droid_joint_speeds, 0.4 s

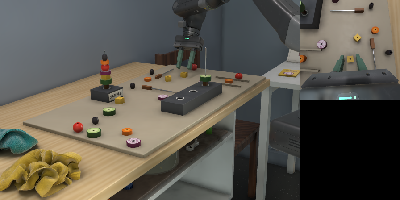R joints 7 68 35 25 93 57, 716 -49 57, -20 46 -86, 92 40 0, 36. Torso joints 477. Base. Camera -524 1080 461, 75 -58 -31, -62 -79 -3

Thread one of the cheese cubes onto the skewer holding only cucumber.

[0.00, 0.07, 0.03, -0.01, -0.10, -0.04, 0.72, 0.000, 0.000, 0.000, 0.000]
